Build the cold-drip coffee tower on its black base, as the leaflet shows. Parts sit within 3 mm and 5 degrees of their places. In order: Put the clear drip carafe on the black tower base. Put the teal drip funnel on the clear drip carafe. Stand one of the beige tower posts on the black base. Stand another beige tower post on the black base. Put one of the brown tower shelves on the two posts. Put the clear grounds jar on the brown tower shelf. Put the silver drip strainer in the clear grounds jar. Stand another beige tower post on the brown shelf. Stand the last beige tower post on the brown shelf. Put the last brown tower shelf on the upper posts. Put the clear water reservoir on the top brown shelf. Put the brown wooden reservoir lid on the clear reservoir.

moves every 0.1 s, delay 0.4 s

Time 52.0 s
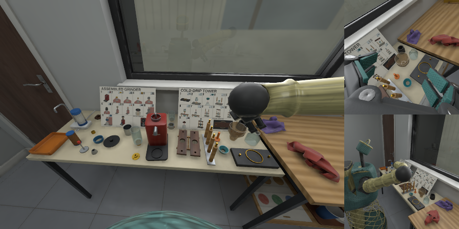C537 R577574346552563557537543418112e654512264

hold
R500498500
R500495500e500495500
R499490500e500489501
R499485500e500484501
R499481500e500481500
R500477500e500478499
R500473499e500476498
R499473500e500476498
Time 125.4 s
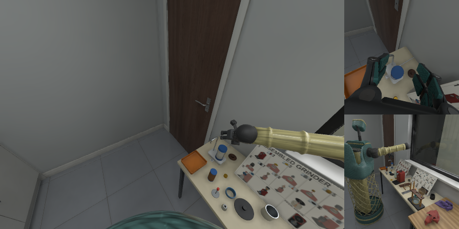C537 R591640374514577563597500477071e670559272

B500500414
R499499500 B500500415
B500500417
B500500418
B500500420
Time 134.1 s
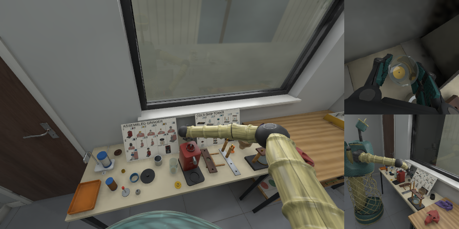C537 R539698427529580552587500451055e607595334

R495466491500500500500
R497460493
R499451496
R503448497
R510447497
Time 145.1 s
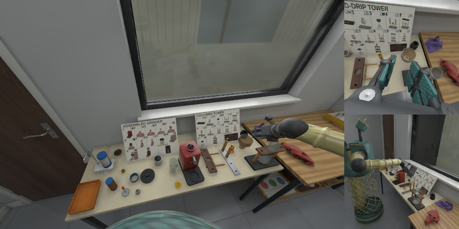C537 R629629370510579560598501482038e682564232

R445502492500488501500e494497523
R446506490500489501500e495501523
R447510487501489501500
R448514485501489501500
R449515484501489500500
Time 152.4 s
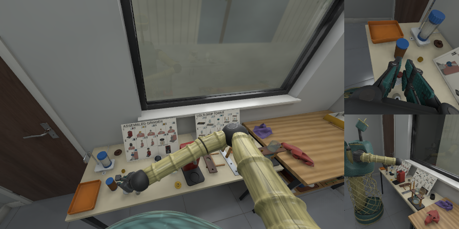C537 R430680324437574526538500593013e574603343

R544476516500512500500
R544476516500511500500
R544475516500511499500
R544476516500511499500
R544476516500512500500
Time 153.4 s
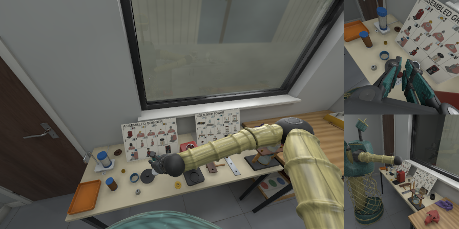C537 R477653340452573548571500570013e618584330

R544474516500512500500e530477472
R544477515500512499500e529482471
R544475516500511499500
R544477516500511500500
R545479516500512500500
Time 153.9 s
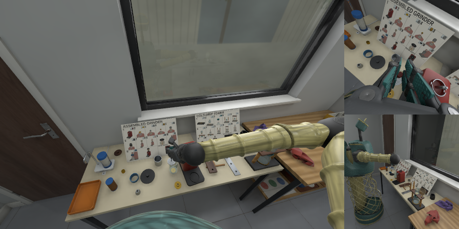C537 R501639349463574557584500554013e637572316

R547482516500512499500
R548488517500513499500
R549496517500514500500e520502471
R549504518500514500500e518509474
R548511517500513499500e516511477
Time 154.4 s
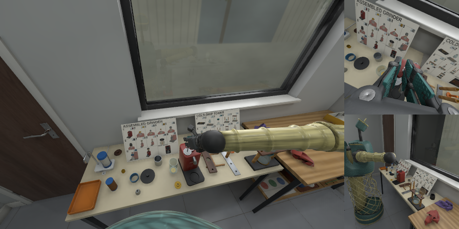C537 R528626358478574564594500533013e656561294

R546518516500513499500
R543525514500513500500
R540531514500512500500
R538533513501511499500
R536534512500511499500
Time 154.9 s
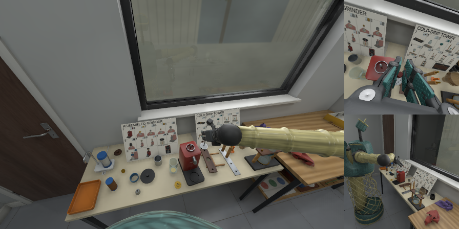C537 R552628366492574567599500511013e664563282

R533531511500511500500
R527526509500509500500
R522520507500506499500e502514496
R516511505500504499500
R511503503
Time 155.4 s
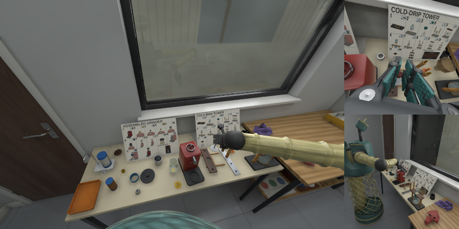C537 R574645373507574567599500489013e669572275

R505500501
hold
hold
hold
hold
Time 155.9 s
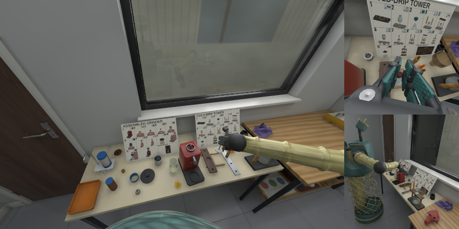C537 R584652376513574566598499481013e671578272

R499499500 B500500495
B500500481
B500500464
R502499498 B500500455
B500500458
B500500471
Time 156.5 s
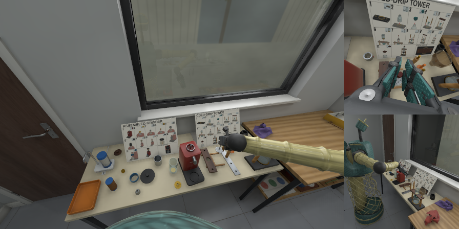C537 R584652376513574566598499481013e671577272

hold
R496500502
hold
R500500500
hold
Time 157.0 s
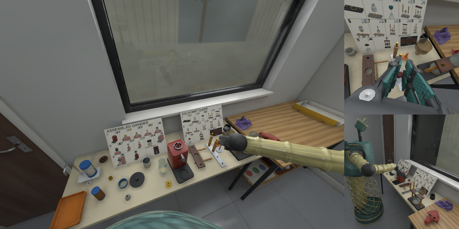C537 R584652376513574566598500481013e671578272

hold
hold
R507495504
R517489508500501500500
R528483513500502500500
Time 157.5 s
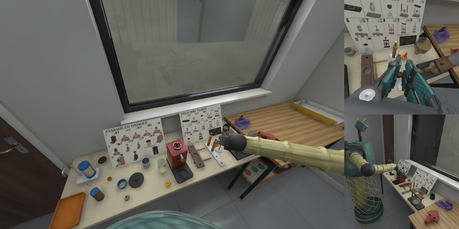C537 R584652376513574566598499481013e671577272

R536479517500502500500
R541476519500502500500
R542475520500502500500
R542475520500503500500
R542475520501503499500e504493487
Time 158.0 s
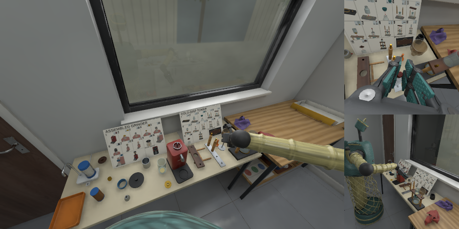C537 R591648379514574566598499479013e673575268

R543476520501502499500e504494487
R543478520500502500500e503494490
R544480521500503500500
R544483521500503499500
R543489521501503499500
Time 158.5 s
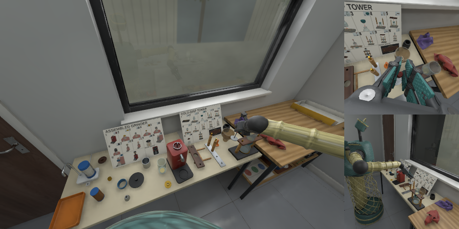C537 R614635390517574565597499475013e676569259

R541495519501503500500
R534502516
R525508512
R514511506500501499500
R504510502
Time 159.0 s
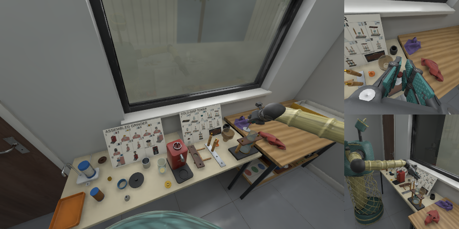C537 R638626401520574564596499471013e677566256

R500505500
R499501500
hold
hold
hold
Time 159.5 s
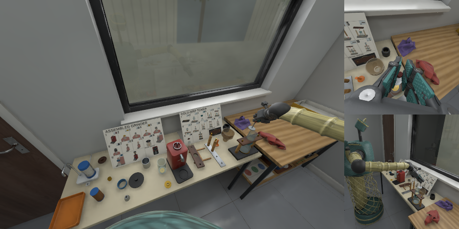C537 R650630406522574564595499469013e676567258

hold
hold
R498499500
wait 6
R500499493
R501498486
R502498482e506506483
R502500482e506506482
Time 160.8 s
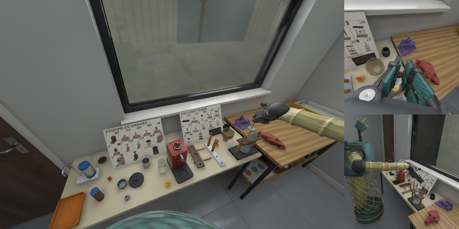C537 R650630406522574564595499469013e676567258

R502504489
R500505495
R499503499
hold
hold
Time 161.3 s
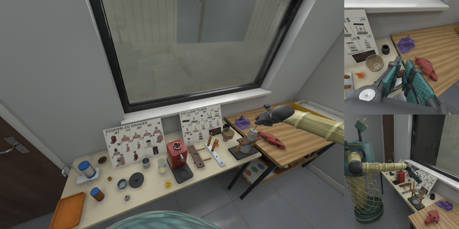C537 R651630400522574564595499469013e678569252

R499500500
R499502500
R499504500
R499505500
R499506500
R500506500
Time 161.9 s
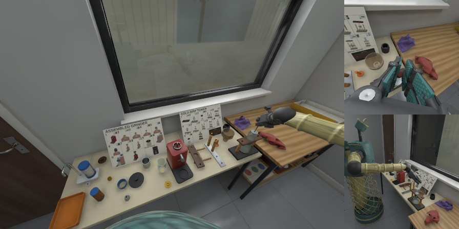C537 R651631398522574564595499469013e679569250

R500505500
R499504499
R499505499
R499505500
R499505501
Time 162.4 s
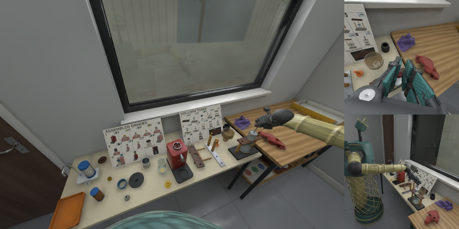C537 R651634398522574564595499469013e679570251

R499505500
R499505500
R499505500
R499505500
R500505499
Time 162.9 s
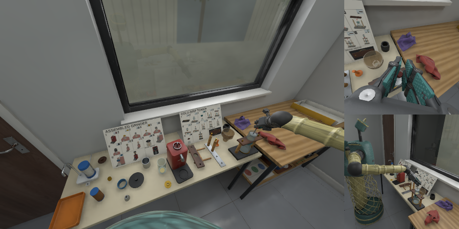C537 R651637398522574564595499469013e679571251

R500505499
R499505500
R499505500
R499506500
R499505500
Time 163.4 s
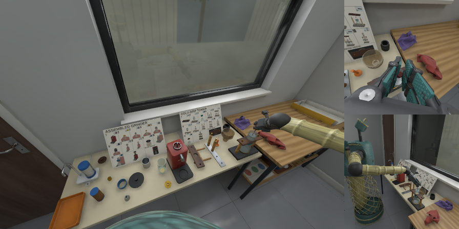C537 R651640398522574564595499469013e678572251

R499505500
R499505500
R499505500
R500504499
R500505499
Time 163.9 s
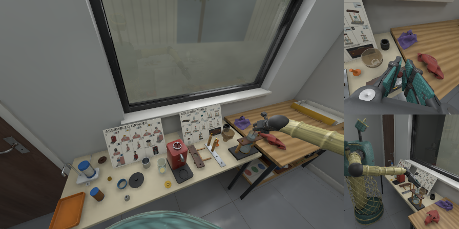C537 R651643398522574564595499469013e678573252

R499505500
R499505500
R499505500
R499499500
R500499500
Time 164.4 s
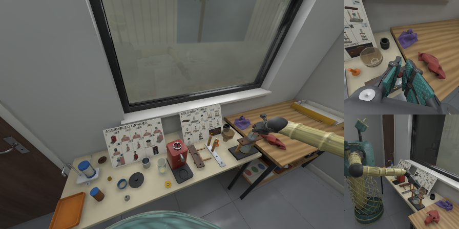C537 R651646398522574564595499469013e678574252

hold
hold
hold
hold
R500500500500500500521
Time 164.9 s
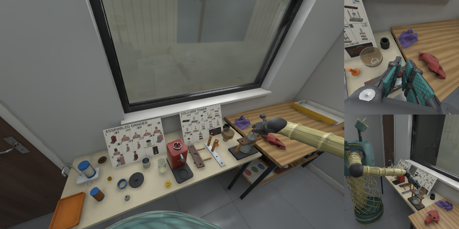C537 R651647398522574564595499469013e678574253

hold
hold
R499499499
hold
hold
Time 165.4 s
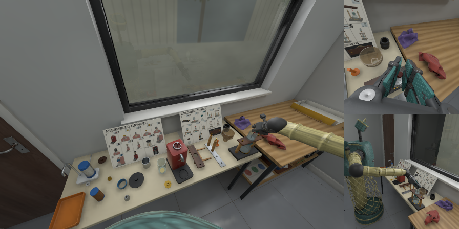C537 R651647398522574564595499469016e678574253

hold
R497492496
R495484491
R492479488
R487481487500499500514
R478493490500499500500
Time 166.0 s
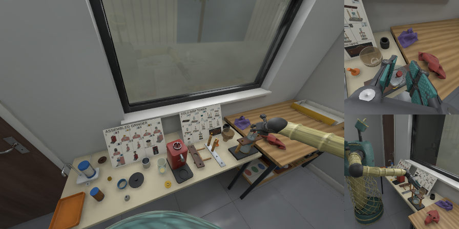C537 R651647398522574564595499469034e679573252

R467505493500498500500
R458513494500498500500
R454515493501498500500
R452516493501497500500e496511516
R452518493501497500500
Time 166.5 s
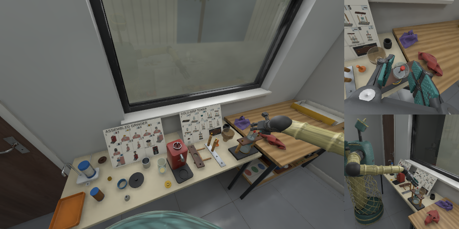C537 R646639393521574564595499470048e679571248

R452519493501497500500
R453520494501497500500
R454523494
R456525493501498500500
R458529493501497500500
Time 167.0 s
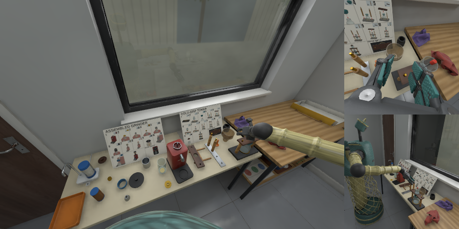C537 R621648389518573566597500474048e677575256

R462532494501497500500
R467534496500497500500e490524520
R472534497500497500500e490526517
R480530500e491519515
R487525504501499500500
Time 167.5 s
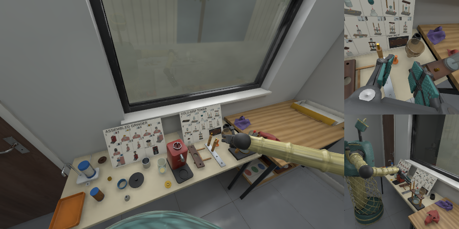C537 R597661385515571568598500478048e672582270

R493516507
R498511506
R500504504
hold
hold
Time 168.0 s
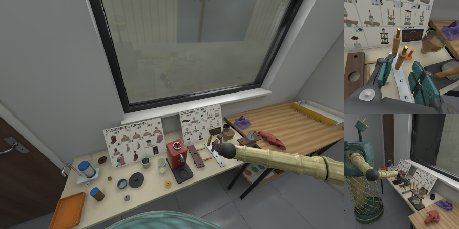C537 R584679386513571569598500482048e666594280

R502507507
R504515515
R504521520
R503521520
R502516516
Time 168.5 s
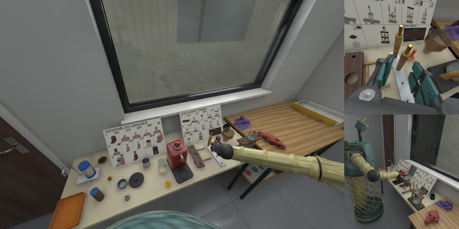C537 R584681387513571570598500482048e666595281

R502510510
R501505505
hold
hold
hold
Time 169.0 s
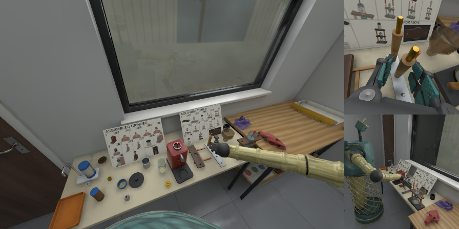C537 R586690396513571569598500482048e662599286

R499499500500500500463
hold
hold
hold
hold
hold
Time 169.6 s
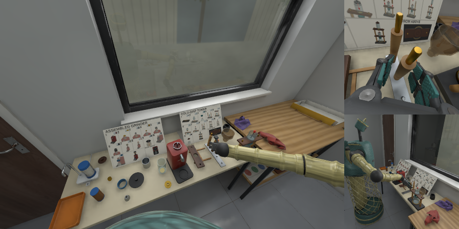C537 R586692398513571570598500482047e661599287

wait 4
R500491500
R501481500
R506474503
R514471506500502500500
R526472512500504500500
R536473516500505500500
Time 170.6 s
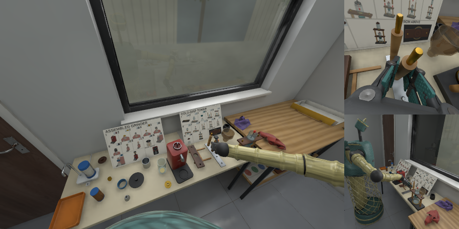C537 R586690398513571570598500482021e661599287

R540474518500505500500e508484489
R541473519500505500500e507485490
R541472519500506500500e506485491
R541472519500506500500e505486492
R541473519500506500500
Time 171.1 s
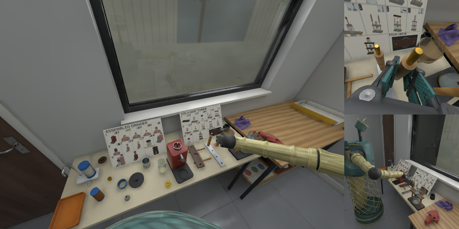C537 R599674403516571569597500477021e666587282

R541475518500506500500
R542473517500505499500
R542474515500505499500
R544475512500506500500
R546478508500507500500
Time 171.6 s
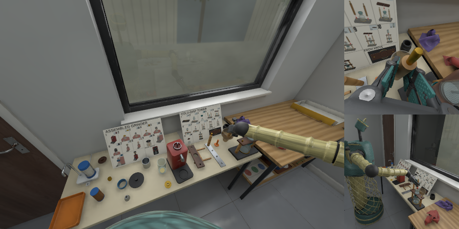C537 R622660414523571566594501467021e668580278

R547481502501506500500
R548485494501506499500e508498484
R546491486500506499500e510501479
R540497480500505500500
R532501481500504500500
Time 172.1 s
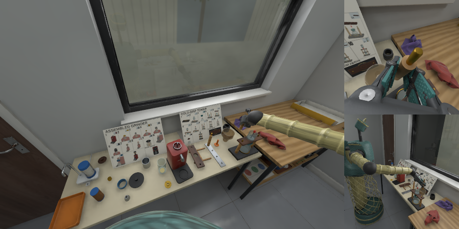C537 R644648420530571564591500458021e669574276

R524505485500504500500
R513508492
R505510497
hold
R499501500
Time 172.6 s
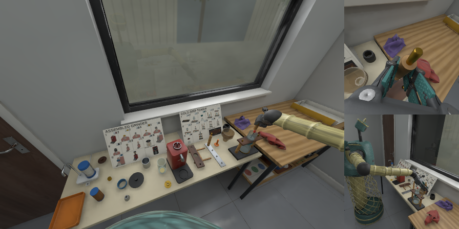C537 R667645413536571561586500449021e674574265

hold
hold
hold
hold
hold
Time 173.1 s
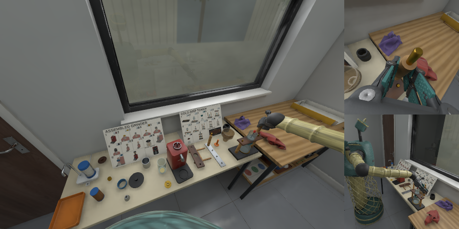C537 R671648410537571560585500447021e675575263

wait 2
R499499499
R499500496
R499500494
R499500494
R499499494
R499499494
R499500494
R499500495
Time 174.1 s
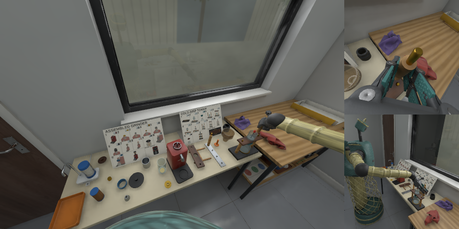C537 R671648409537571560585500447021e675575262

R499500495
R499500494
R498500495
R499501497
R500502499
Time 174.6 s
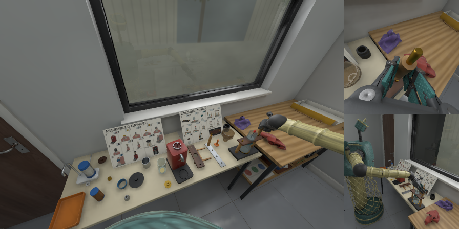C537 R670649406537571560585500447021e676575259

R500504500
R499505500
R499505500
R499505500
R499505500
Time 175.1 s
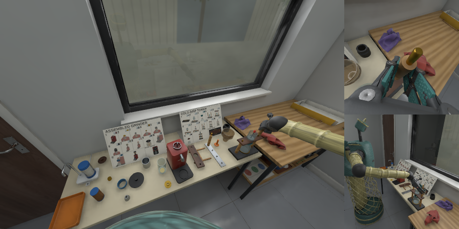C537 R670649404537571560585500447021e677575258

R499506499
R499506499
R499505500
R499499500
hold
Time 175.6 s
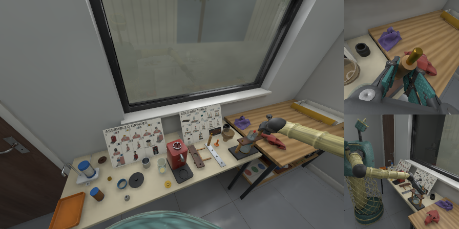C537 R670652404537571560585500447021e677576258

hold
R500499500
hold
hold
R499500500500500500521
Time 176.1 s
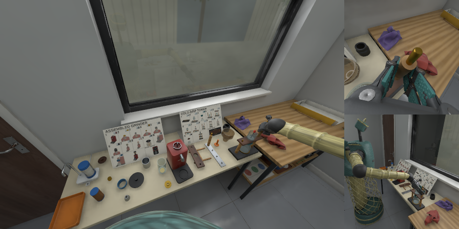C537 R670653404537571560585500447021e677576258

hold
hold
hold
hold
hold
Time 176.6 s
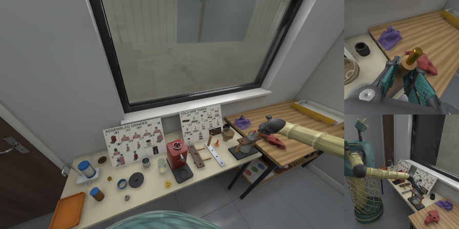C537 R670654404537571560585501447033e677577258

R496491495
R493483489
R490476484
R488474481
R484474482
R479479484500499500506
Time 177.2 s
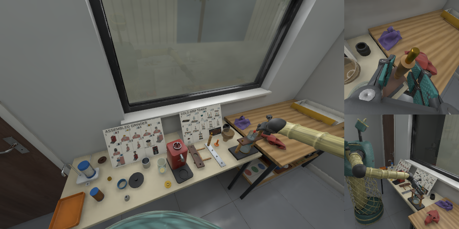C537 R669651402537571560585500447042e677576257

R469490491500498500500
R460502497499497499500
R452510502499497500500e495503519
R448514504500497500500e494505522
R447515504500496500500e493506524
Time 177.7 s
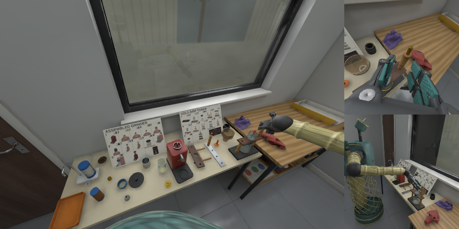C537 R661639393536571561586501448047e679572249

R448514503500496500500
R448514503500496500500
R448516503500496500500
R448516504500496500500
R450518503500496500500
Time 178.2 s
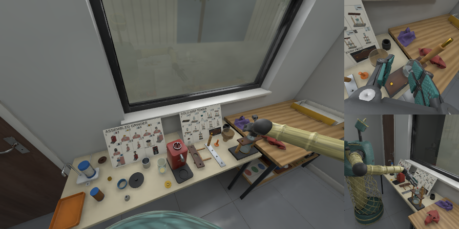C537 R631647395532571563589500454048e675574261

R450521503500496500500
R451523503500496500500e484517531
R454527503500496500500
R457530503500496500500
R461532502500496500500
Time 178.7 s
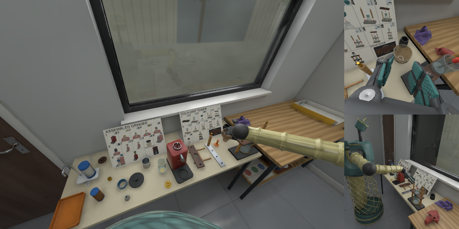C537 R607655396528571565592500460048e670577275

R465533502500496500500
R474530505
R484526507500498500500
R493518508
R498511506
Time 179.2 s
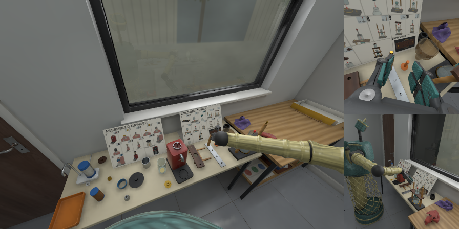C537 R584671398524571567594499467048e660585291

R500504504
hold
hold
R500499500
hold
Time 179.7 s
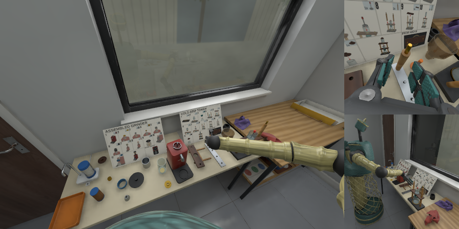C537 R578681402522571567595499469048e654593299

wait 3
R500500500
hold
hold
R502506507
R505513513
R506518517
R505518518
R503513514
